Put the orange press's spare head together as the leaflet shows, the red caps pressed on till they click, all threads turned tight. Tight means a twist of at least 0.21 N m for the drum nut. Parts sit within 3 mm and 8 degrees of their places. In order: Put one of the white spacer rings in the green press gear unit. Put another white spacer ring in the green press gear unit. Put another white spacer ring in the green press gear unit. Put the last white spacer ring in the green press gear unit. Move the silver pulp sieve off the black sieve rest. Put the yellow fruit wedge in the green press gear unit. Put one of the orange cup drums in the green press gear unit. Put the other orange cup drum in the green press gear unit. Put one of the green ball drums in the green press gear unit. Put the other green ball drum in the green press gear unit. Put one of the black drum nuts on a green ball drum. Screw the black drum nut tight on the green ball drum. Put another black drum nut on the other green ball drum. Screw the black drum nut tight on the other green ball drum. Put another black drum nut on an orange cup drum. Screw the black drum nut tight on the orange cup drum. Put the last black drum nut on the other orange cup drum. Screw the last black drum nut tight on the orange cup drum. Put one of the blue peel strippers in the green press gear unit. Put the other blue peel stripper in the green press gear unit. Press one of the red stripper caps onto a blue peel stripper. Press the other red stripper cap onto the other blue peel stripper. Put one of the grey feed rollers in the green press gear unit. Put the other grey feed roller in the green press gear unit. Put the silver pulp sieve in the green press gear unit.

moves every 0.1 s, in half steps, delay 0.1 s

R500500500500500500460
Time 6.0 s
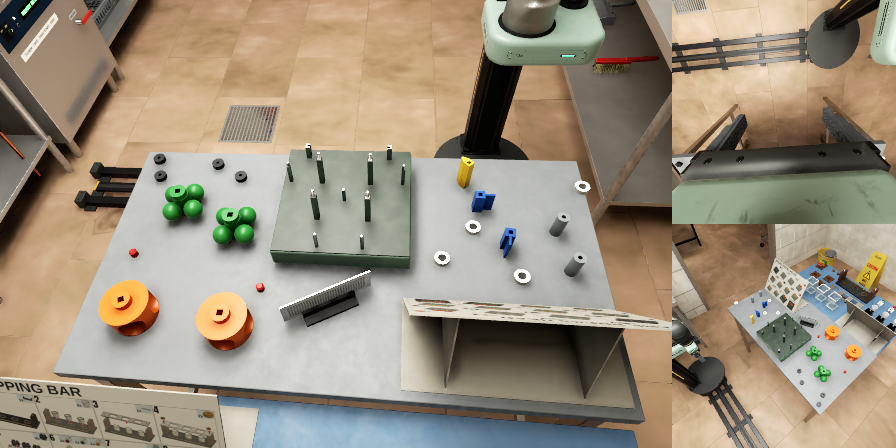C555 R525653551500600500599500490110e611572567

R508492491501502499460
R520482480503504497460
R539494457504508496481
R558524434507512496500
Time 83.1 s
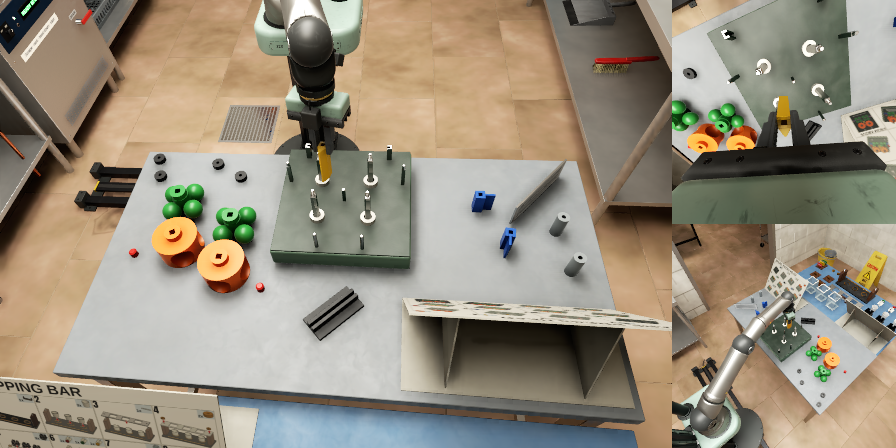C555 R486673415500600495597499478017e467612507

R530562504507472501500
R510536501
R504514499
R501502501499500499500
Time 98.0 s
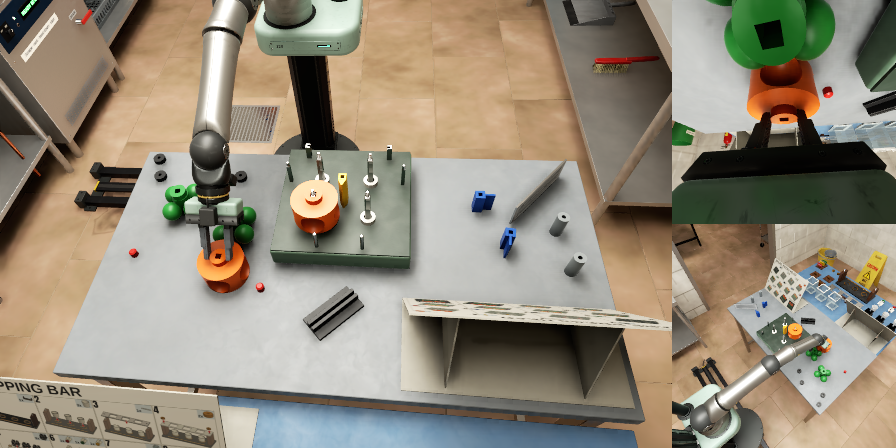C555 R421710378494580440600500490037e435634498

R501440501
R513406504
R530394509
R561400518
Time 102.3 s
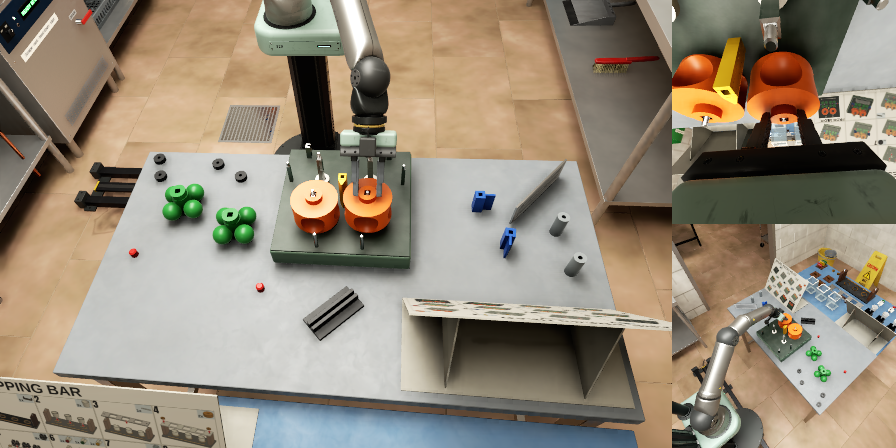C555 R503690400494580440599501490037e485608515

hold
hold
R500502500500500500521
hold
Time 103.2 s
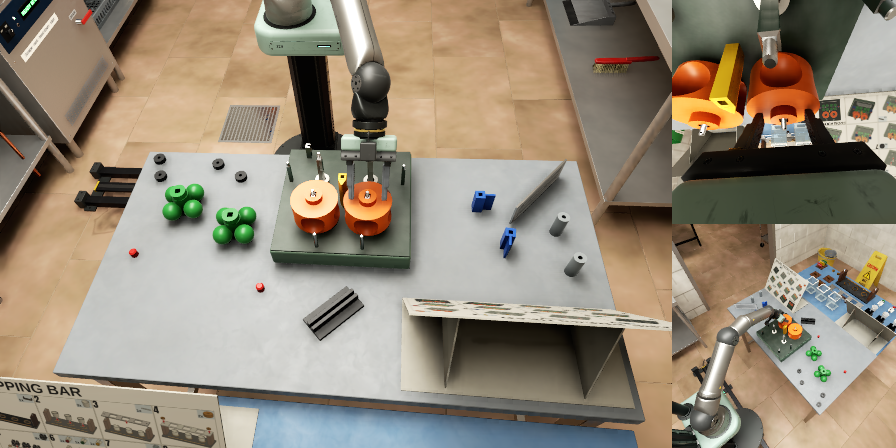C555 R503692400494580440600501490058e485608515

R492448500
R455448503504500499500
R415466504510500498500
R391482506514500497500
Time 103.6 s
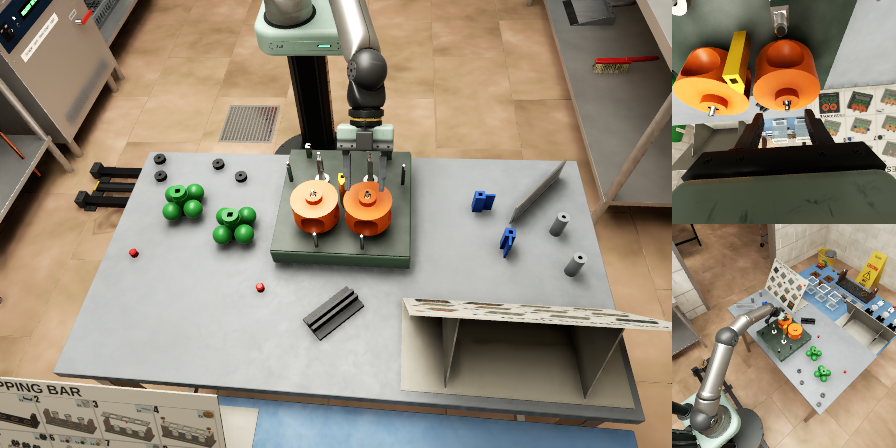C555 R499684400494580441600500490058e481603517

R383494509516500498500
R378500507516500498500
R378504507516500498500
R381516507516500498500
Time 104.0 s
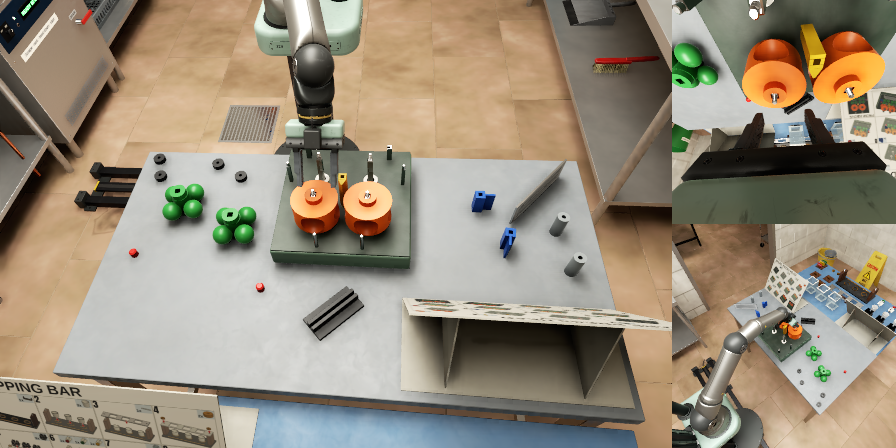C555 R474681402495586450599500490058e464598515

R384530507514500500500
R390548507513500498500
R395558507513500498500
R398564504513500498500
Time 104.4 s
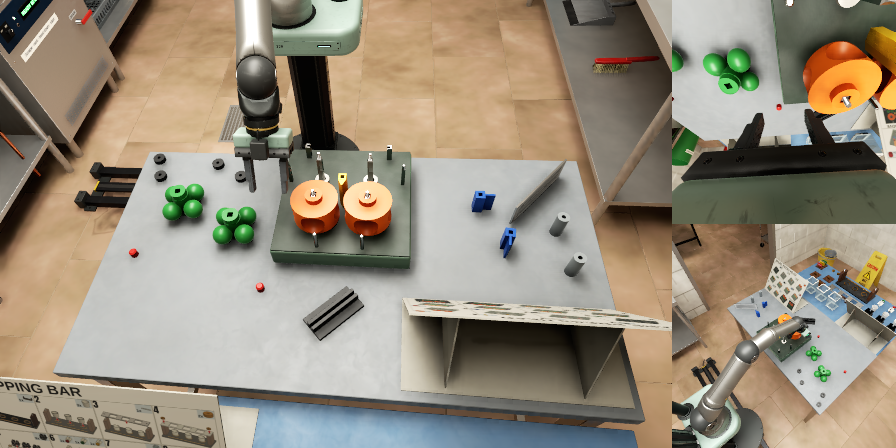C555 R448688404496591459600500490058e448601512

R407564504513500498500
R422552505508500500500
R445536505506500500500
R472518503
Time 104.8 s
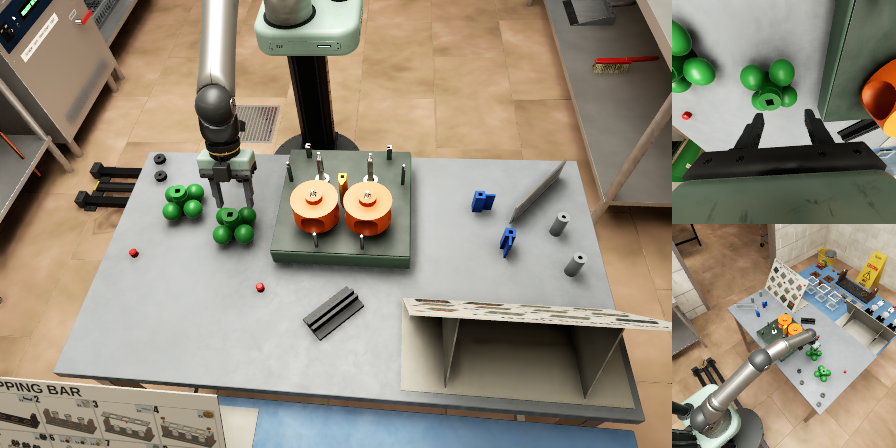C555 R427702406497595468600500490058e435611507

R489508500
hold
hold
hold
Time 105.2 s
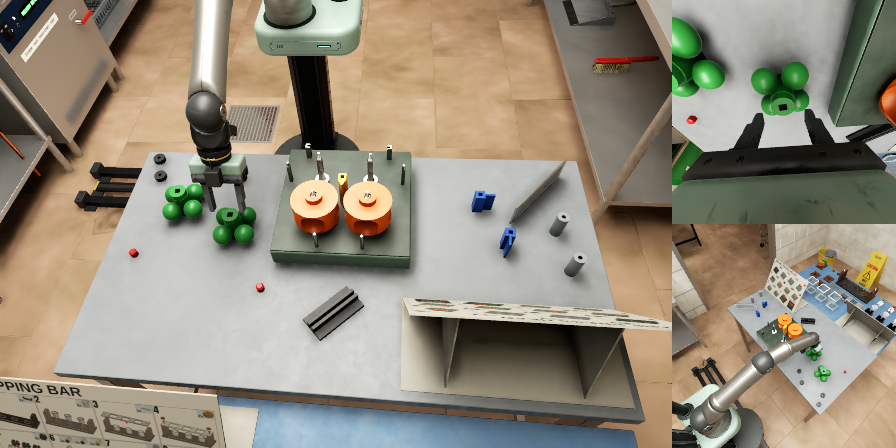C555 R424703406497595469600500490058e434612507

R499512501
R499524501
R497528500
R499526501
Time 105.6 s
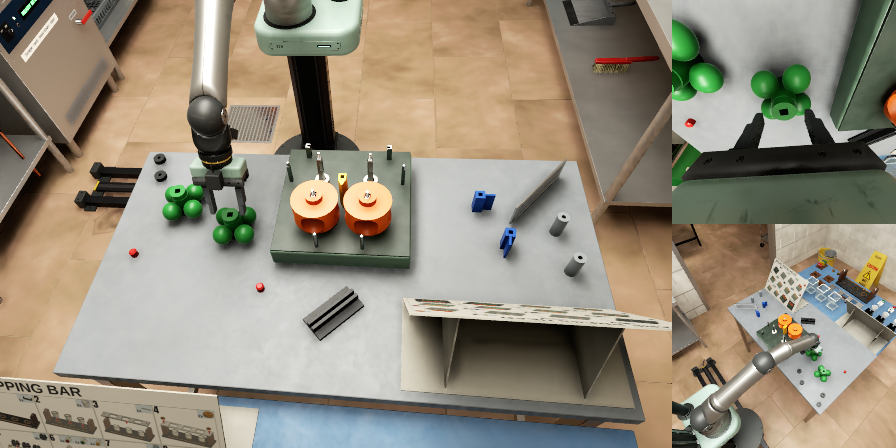C555 R424707406497595469600500490058e434613506

R500518500
R500510500500500500469
hold
R500500500
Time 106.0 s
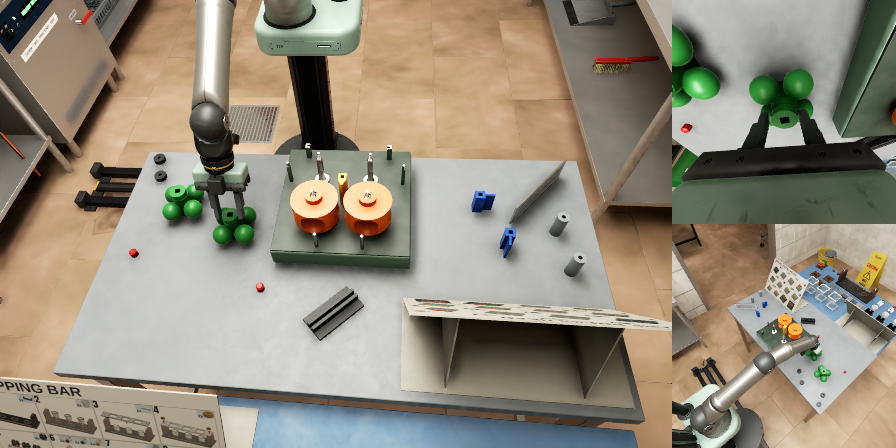C555 R424710406497595469600500490037e434615505

hold
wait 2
R506474500
R516444504
R535414509500502500500
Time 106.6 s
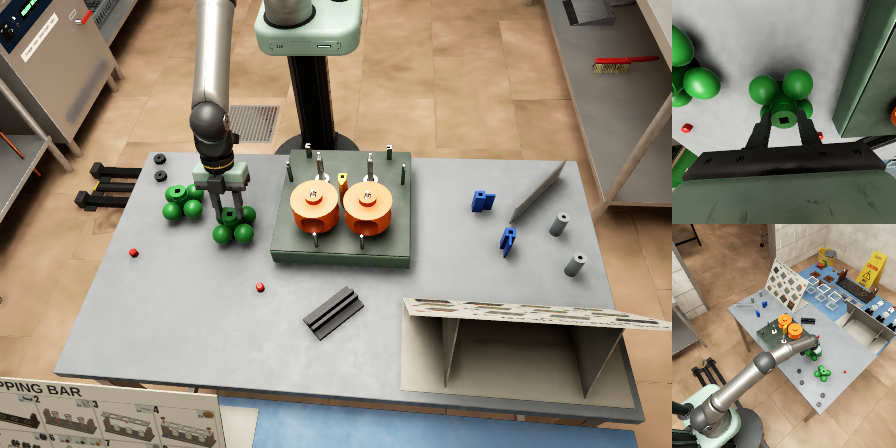C555 R424708406497595469600500490037e434614506

R555402515
R567396517500502500500
R568396519500502500500
R572402520500502500500
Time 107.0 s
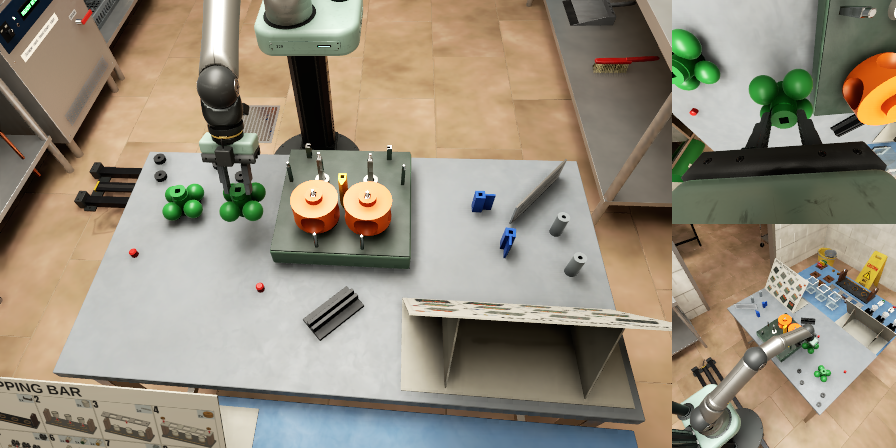C555 R437685409497595469599500489037e443598514

R582412521500504500500
R595430526
R608450530500502500500
R615474531500504500500
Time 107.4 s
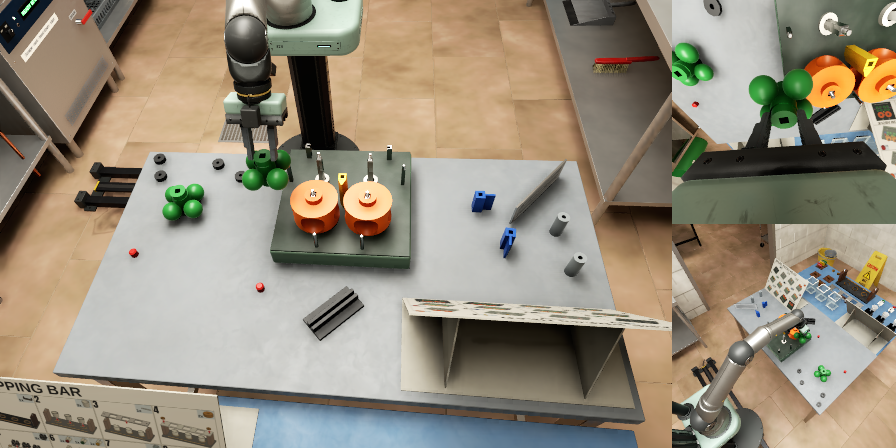C555 R456668414496595469599500487037e454590521

R618488531500504500500e550488518
R619494532500504500500
R619494532500504500500
R619494532500504500500
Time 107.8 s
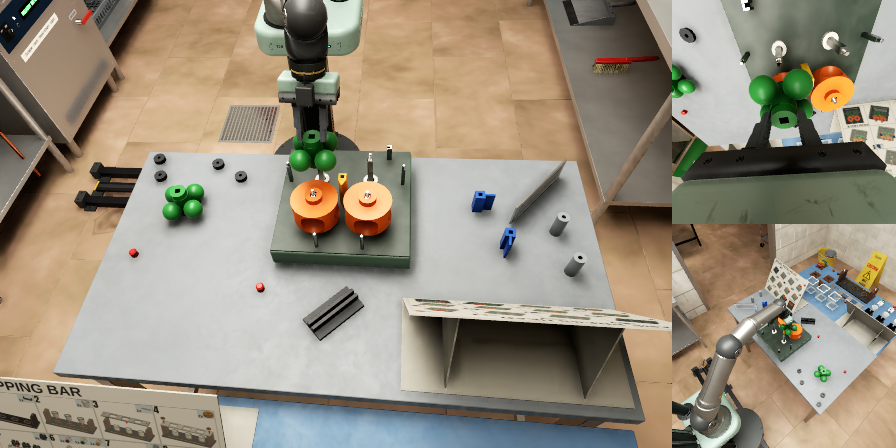C555 R479665420495595469599500484037e463588524

R611498530
R582510521500502500500
R551522513
R523518505
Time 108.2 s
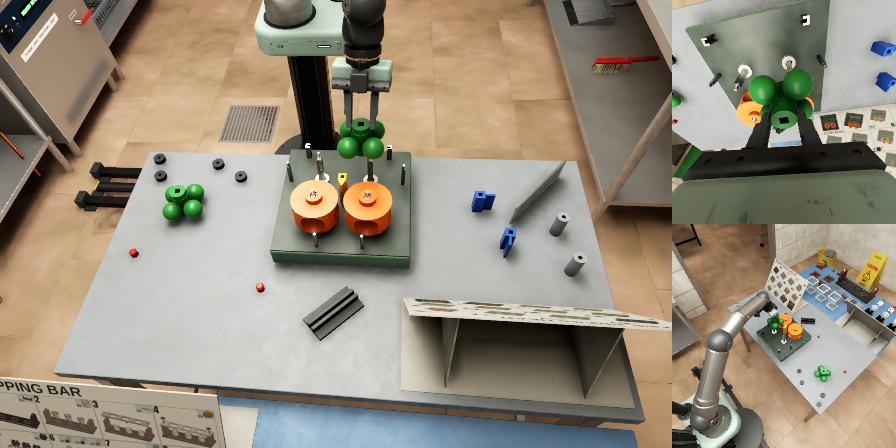C555 R504666427494595469598501481037e475590526

R507506501
R501500501
hold
hold
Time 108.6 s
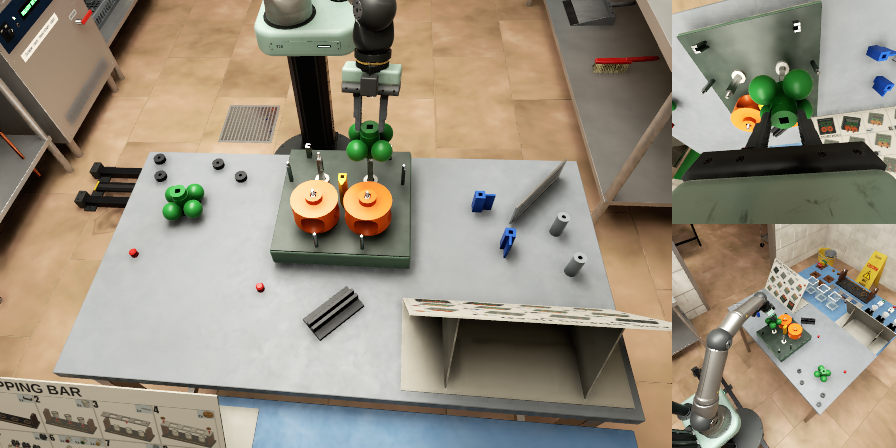C555 R506668427494595469598500481037e476590526

hold
hold
R499510501
R500522503
R500528500
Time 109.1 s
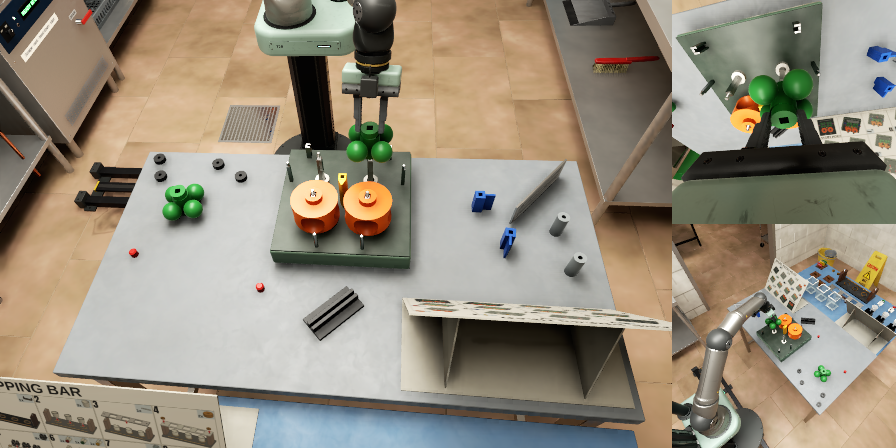C555 R506671427494595469598500481037e476590526

R500526500
R500526500
R500522500
R500512500
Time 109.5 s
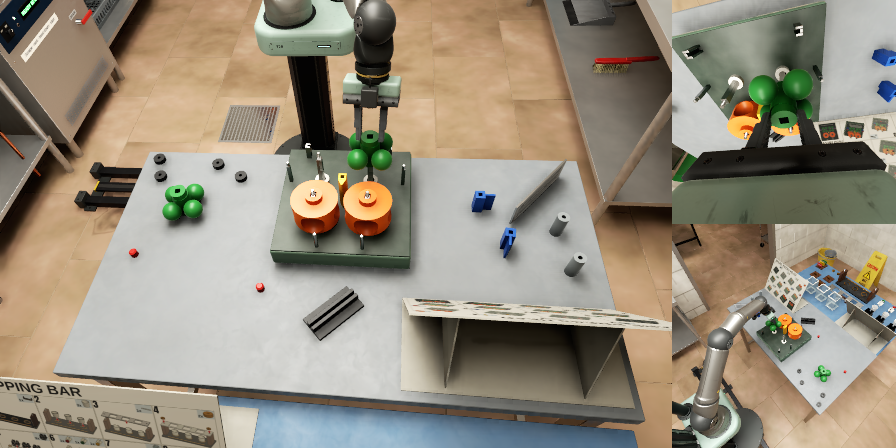C555 R506677427494595469598500481037e477592525

hold
hold
R500518500
R500540500
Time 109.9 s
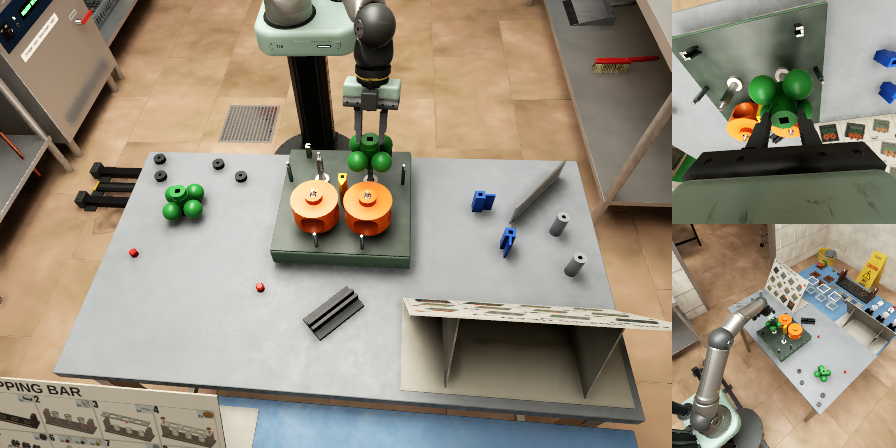C555 R506677427494595469598500481037e477592524

R501554501
R500556503
R500546500
R500532500
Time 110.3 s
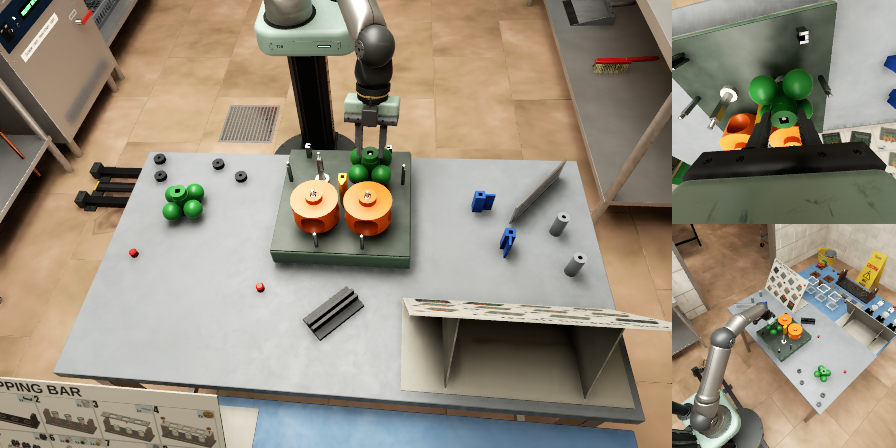C555 R506689427494595469598500481037e478595522

R500514500
hold
R500500500
hold
R500500500499500499521
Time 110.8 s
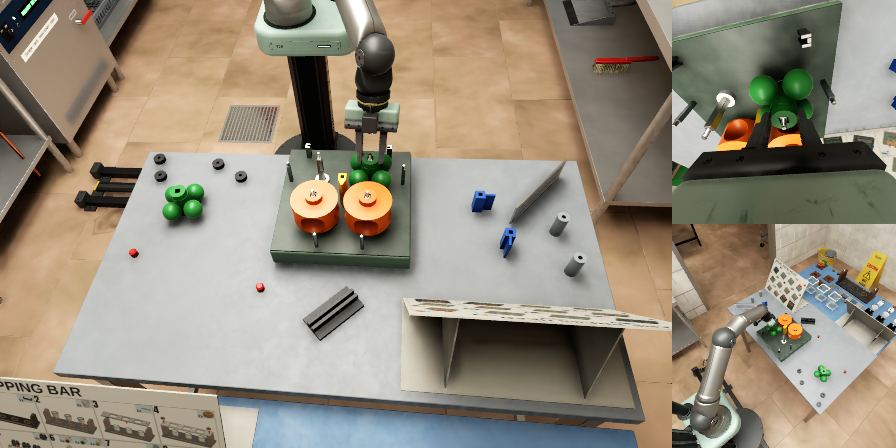C555 R506692427494595469598500481037e479597521

hold
hold
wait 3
R499472501
R489446500501498501500
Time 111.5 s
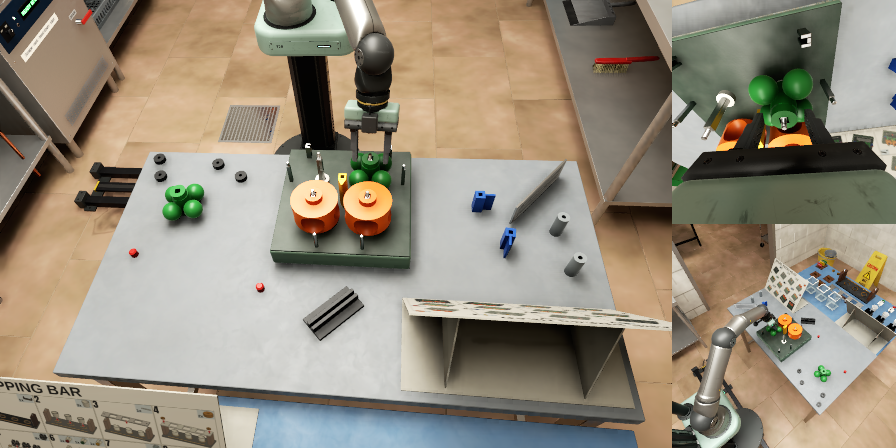C555 R506692427494595469598500481058e478596522

R448448499504494499500
R405470497507492498500
R378486496510490498500
R376498499511490500500
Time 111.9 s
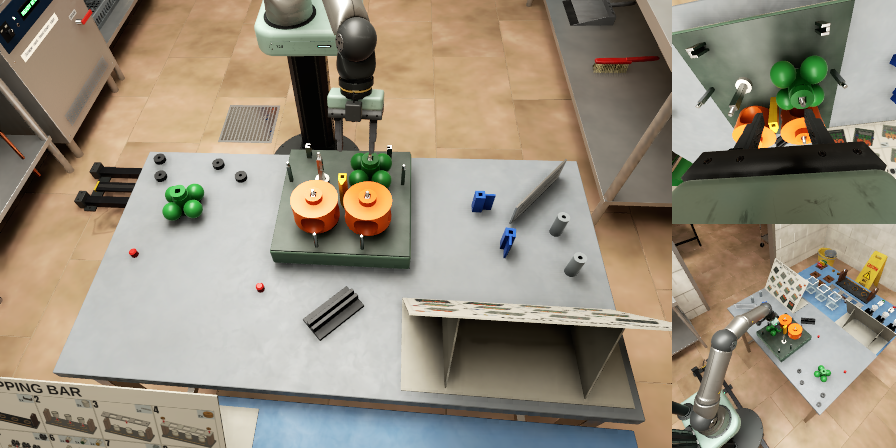C555 R494682427496596471599500485058e470591523

R373504496511490500500
R374508498510488498500
R371516498510488498500
R375526496511490500500
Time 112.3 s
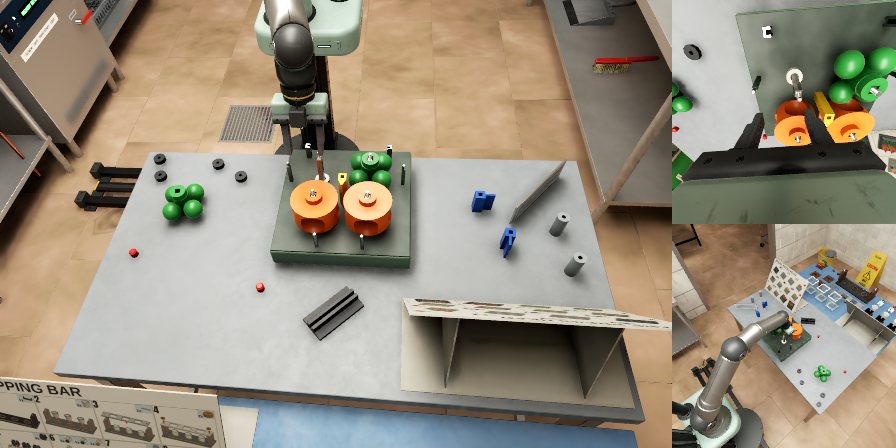C555 R463683427499598479600500494058e450590521

R377532495510490501500
R377534498510490501500
R376536499510490501500
R377538498510490501500
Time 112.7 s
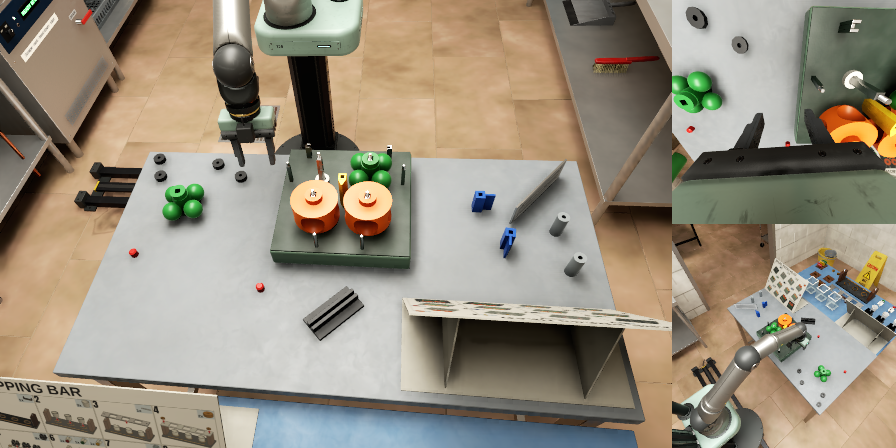C555 R435690426500599487600500502058e436597516

R378538496510490501500
R378536496508490500500
R378536496508490500500
R383534497509490503500
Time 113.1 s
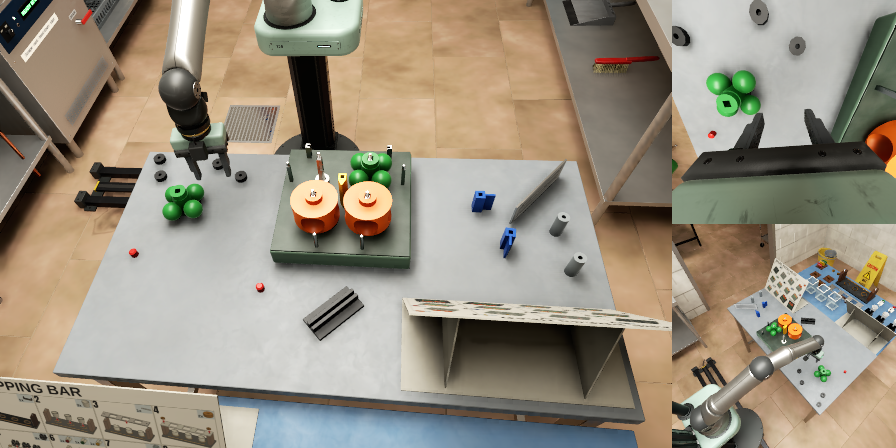C555 R412697426501600494600500510058e426606513

R407528498507492501500
R434522500506494500500
R462512499
R486504497
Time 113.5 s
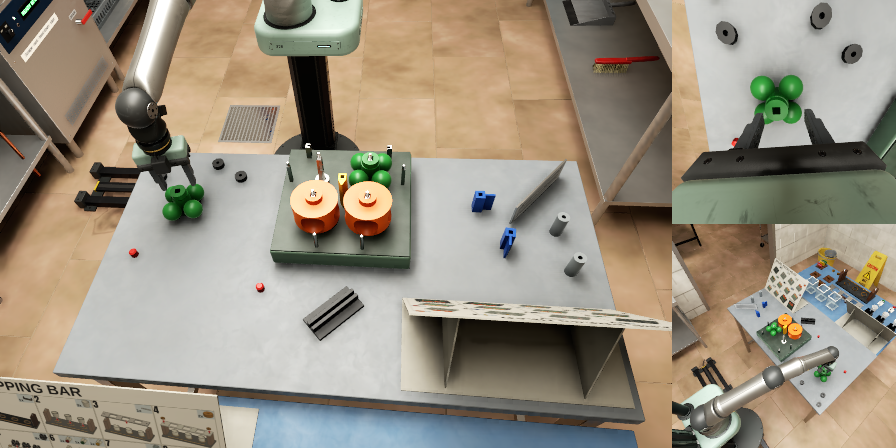C555 R391704426501600500599499516058e416619509

R497500500
hold
hold
hold
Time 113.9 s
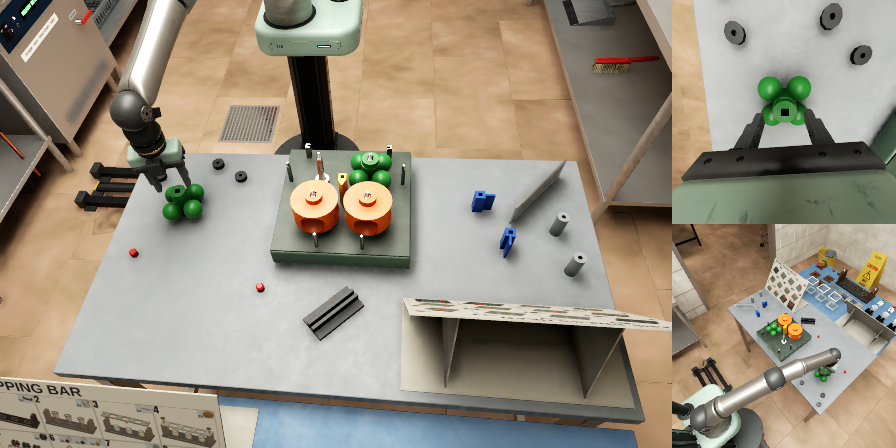C555 R389704426501600500599499516058e415620509

R501512501
R501524501
R500528500
R500524500
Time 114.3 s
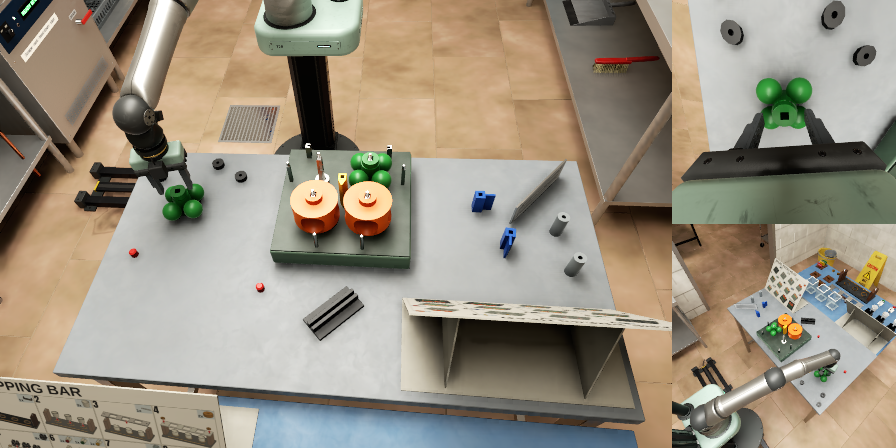C555 R389709426501600500599499516058e415622508

R500516500
R500510500500500503469
hold
R501500499500500500500
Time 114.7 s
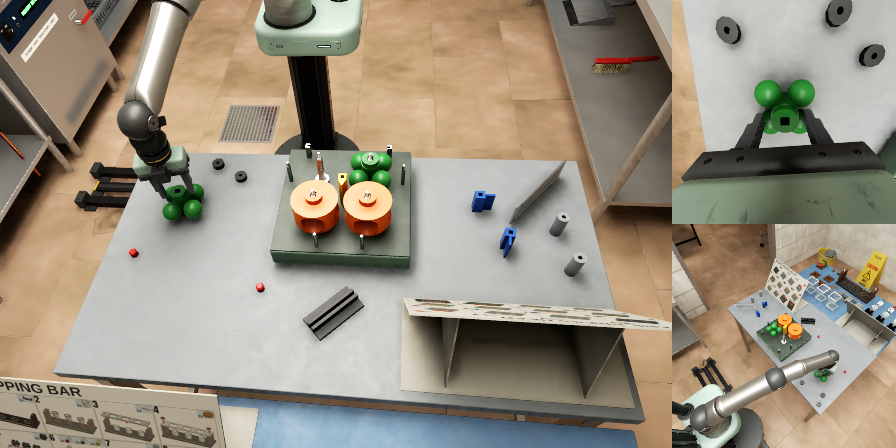C555 R389711426500600500599500516041e415623508

R500500500
hold
hold
R510476501
R524452501500502500500
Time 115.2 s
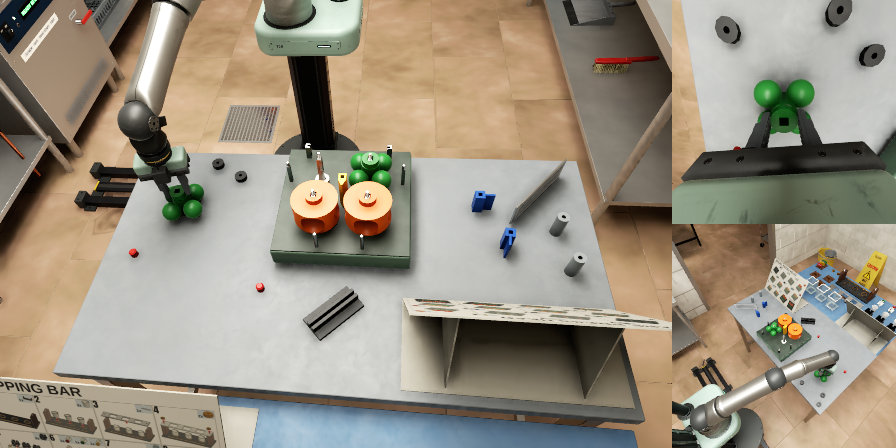C555 R389711426500600500599500516037e416622508

R555438503500504500500
R585440504500506500500e536442515
R598440506500506500500
R602440507500506500500
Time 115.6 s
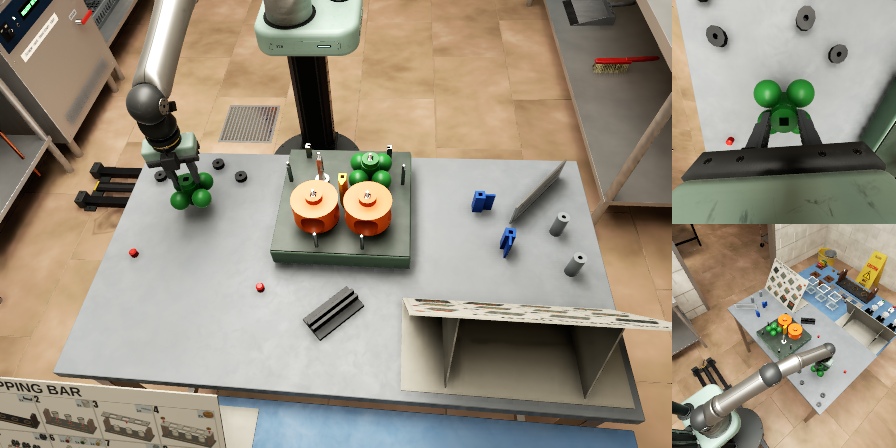C555 R403698427500600500599500513037e423609511

R603440506501506499500
R603440506501506499500
R602442507500506500500
R602442507500506500500
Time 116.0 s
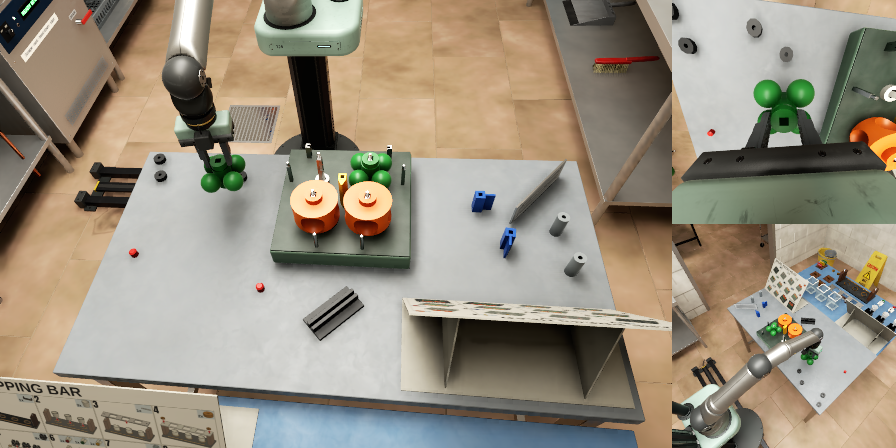C555 R423687428500600500600500509037e432602514

R605444507500506500500
R603446506500506500500
R606448506500506500500
R609452506500506500500
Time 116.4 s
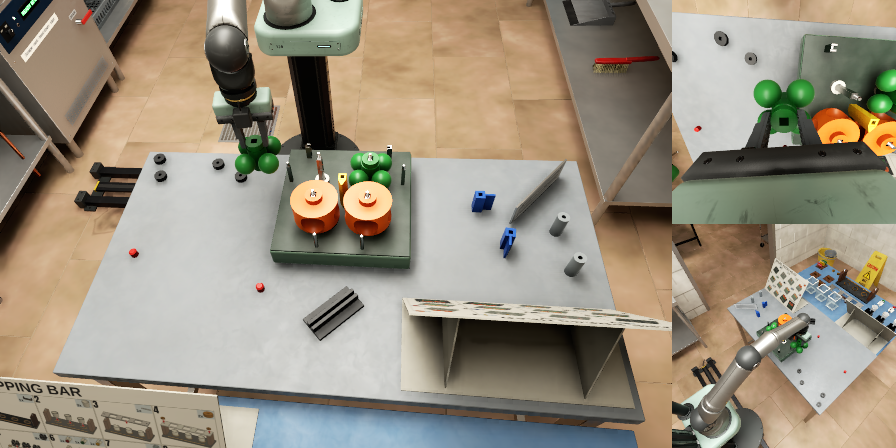C555 R446674429499600500600501504037e443595517

R610464507501508499500
R605478507501508499500
R576502505
R548518502500502500500
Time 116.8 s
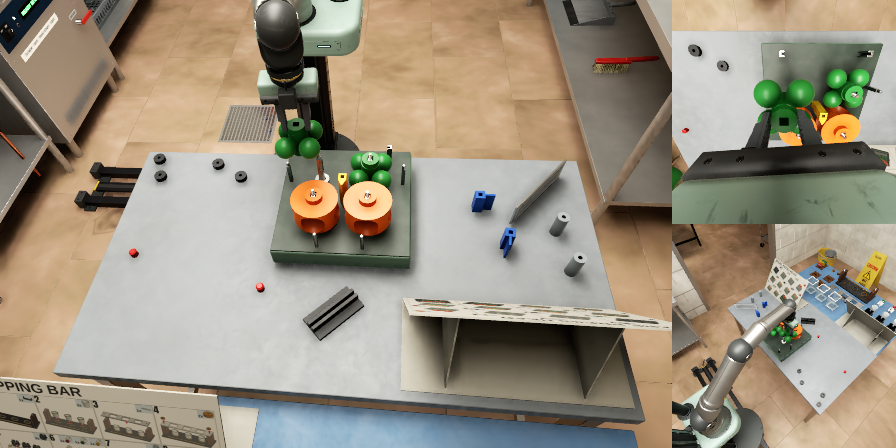C555 R473667430500600501600500498037e456594518

R521516501
R508506500
hold
R500500500
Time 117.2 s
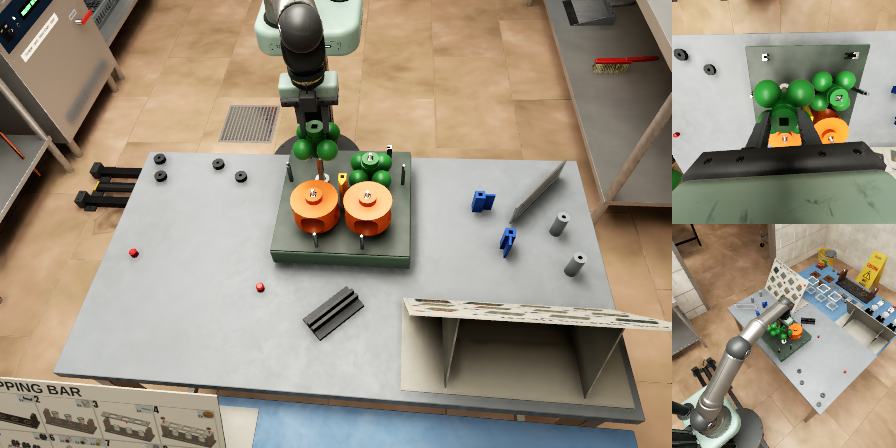C555 R477669430500600501600500497037e458595517

hold
hold
hold
R500510503
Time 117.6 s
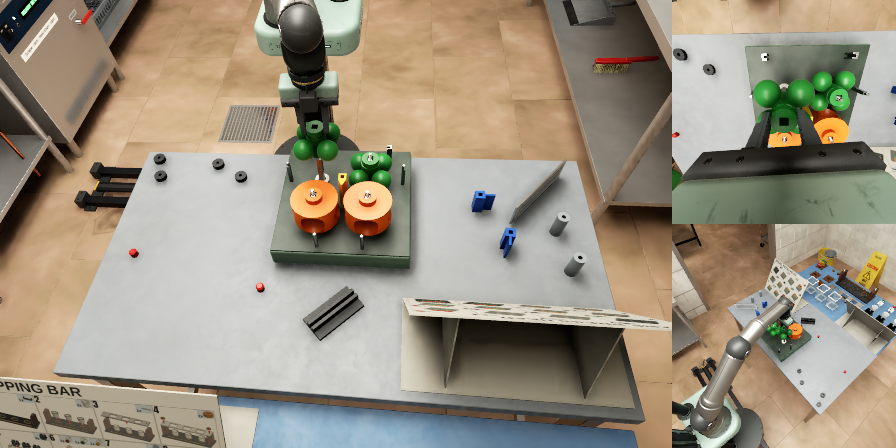C555 R477669430500600501600500497037e458595517

R499522504499500501500
R499526501
R500524500
R500524500
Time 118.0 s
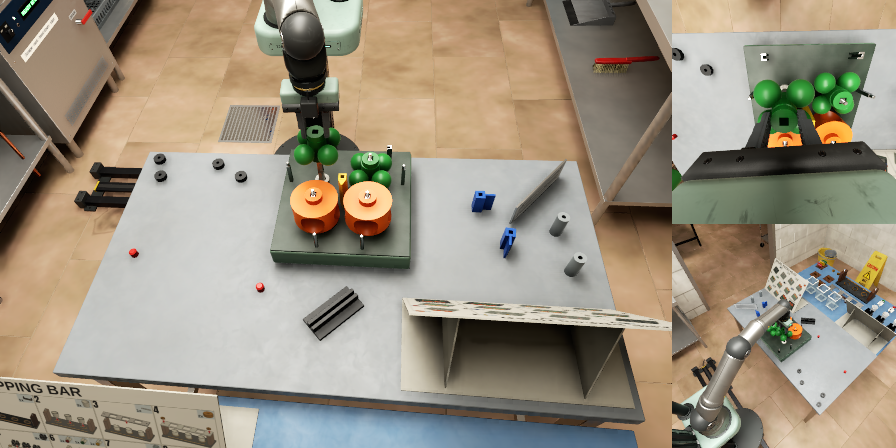C555 R477674431499600500600501497037e458595517

R500520500
R500510500
hold
hold
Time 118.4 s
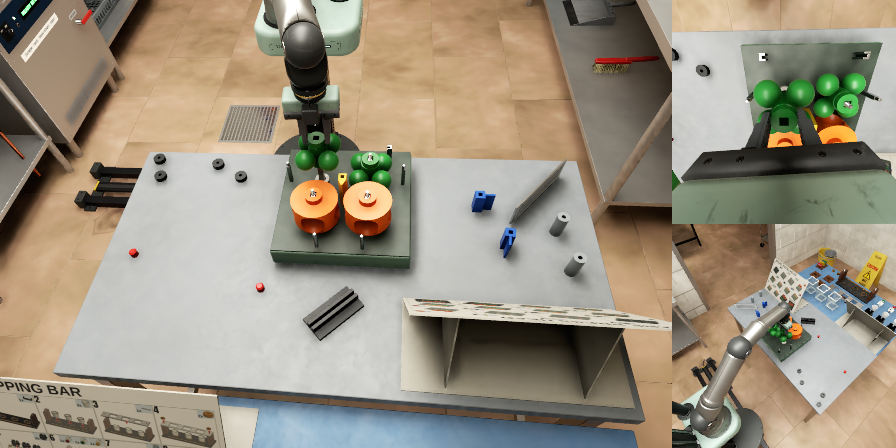C555 R477678431499600500600501497037e458596516

R500520500
R500542500
R500554500
R501554501
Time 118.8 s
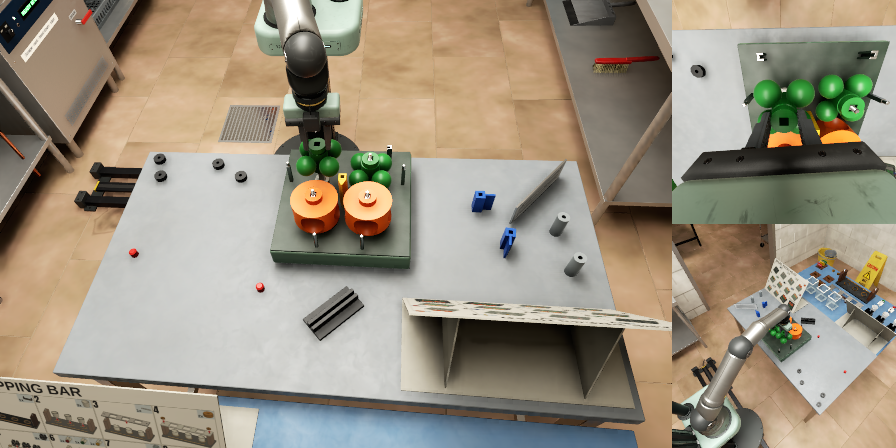C555 R477686431499600500600501497037e458598514

R500544500
R500532500
R500516500
hold
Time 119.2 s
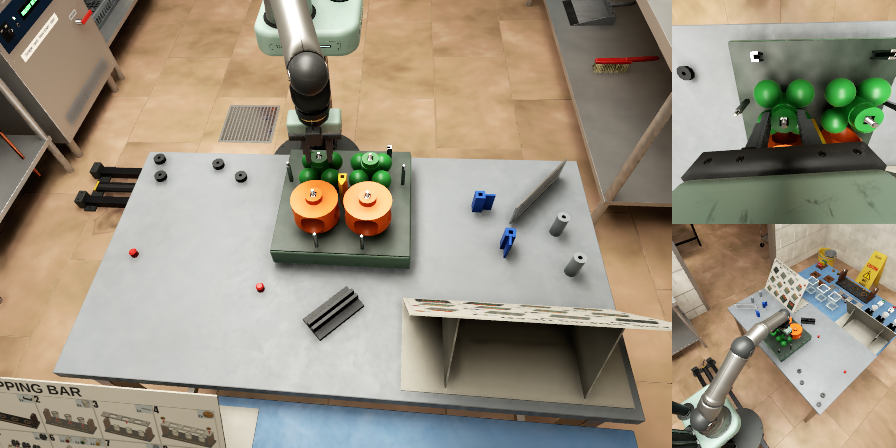C555 R477693431499600500600501497037e458601513

hold
R500500500500500500521
hold
hold
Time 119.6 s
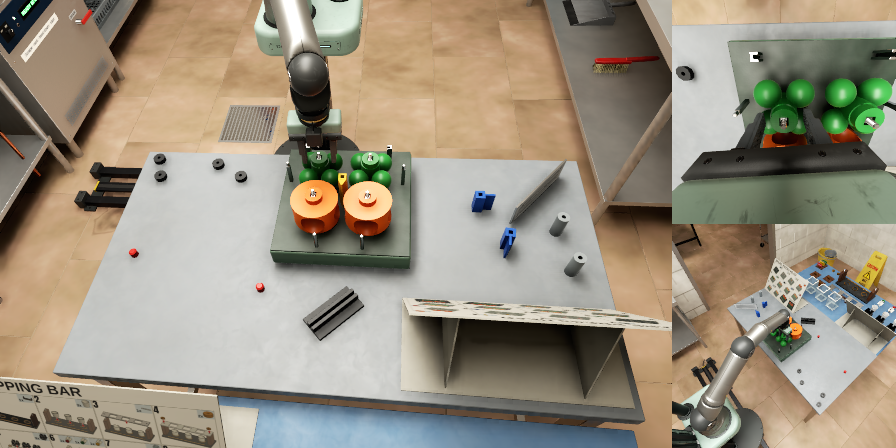C555 R477693431499600500600501497058e458601513

hold
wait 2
R500474500
R492448503500500500492
R458448515499498499500
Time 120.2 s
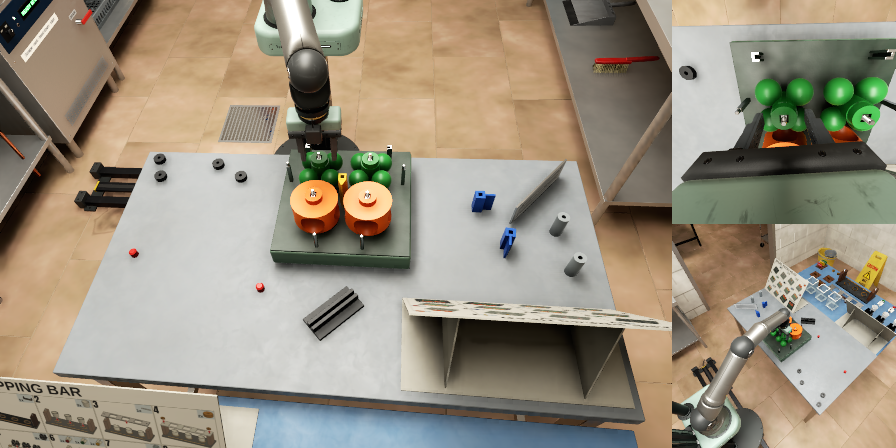C555 R476687431499600500600501497050e458599514

R418468527500496500500
R394494534500494500500
R390518536500494500500
R389534534501496499500
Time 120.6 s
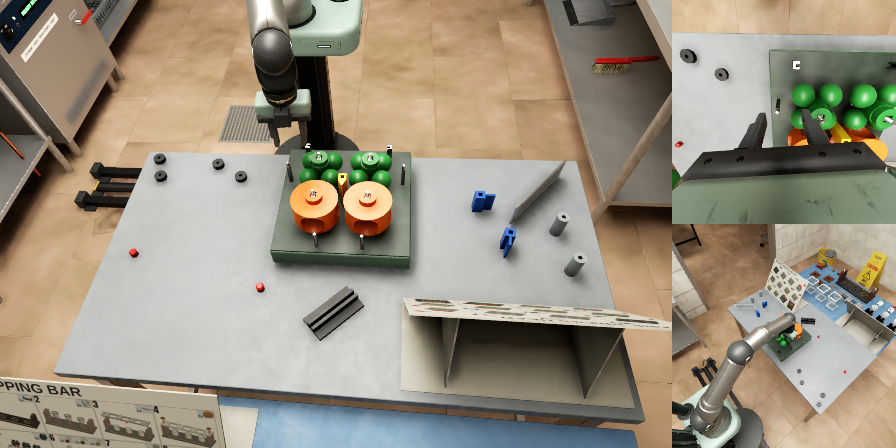C555 R455685438499600499600501501050e447590521

R389538534501496499500
R390540536500494500500
R390538536501494501500
R392538534501496501500e442502511
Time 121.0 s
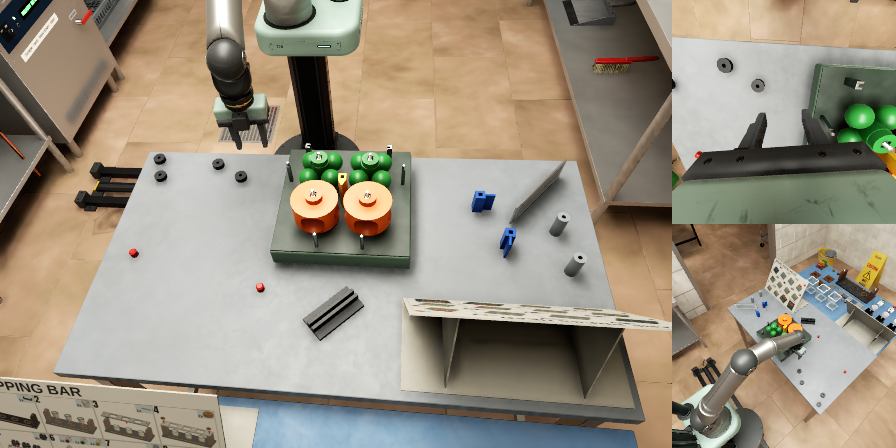C555 R431694446500600500600500505050e436589524

R392540534500496500500
R390540536500494500500
R390540536500494500500
R390540536500496500500
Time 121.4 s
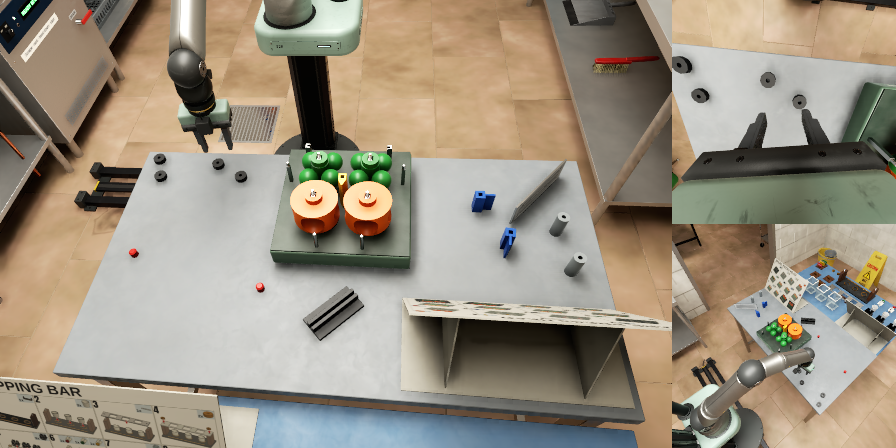C555 R407703454500600500600500509050e423591526

R389538534500496500500
R390538533500494500500
R392540534
R393540535499496501500
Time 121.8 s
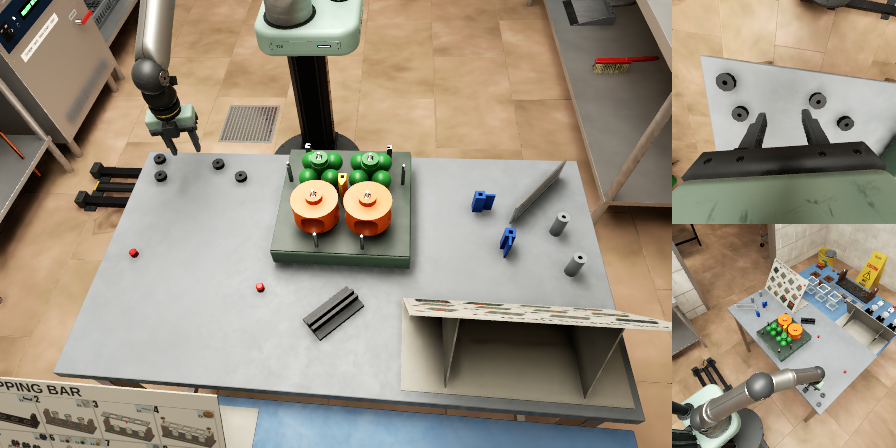C555 R386710461500600500599500512050e413595527

R396536533499494501500
R416530527
R442522519500498500500
R470510510
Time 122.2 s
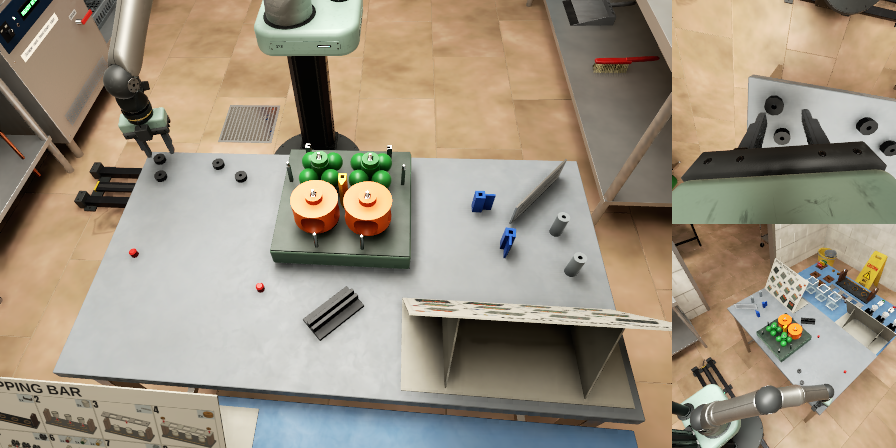C555 R364718468500600500599500516050e399603530

R489504503
R497500500
hold
hold
hold
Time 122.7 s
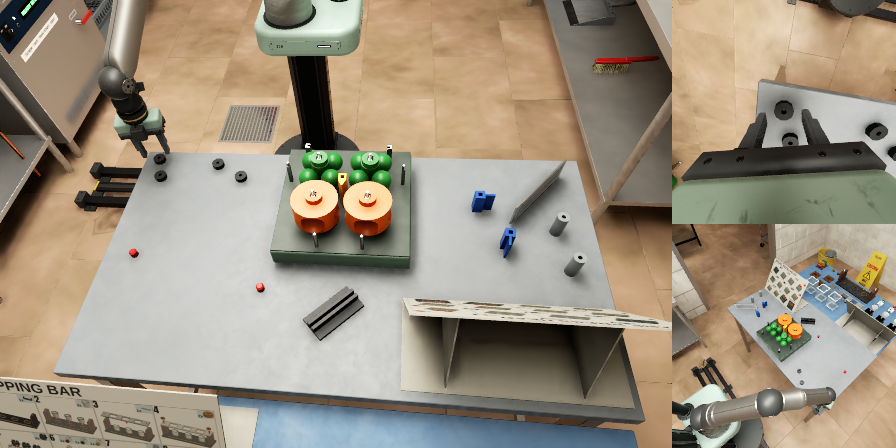C555 R363719468500600500599500516050e398604530

R500514500
R500526500
R499530499
R500526500
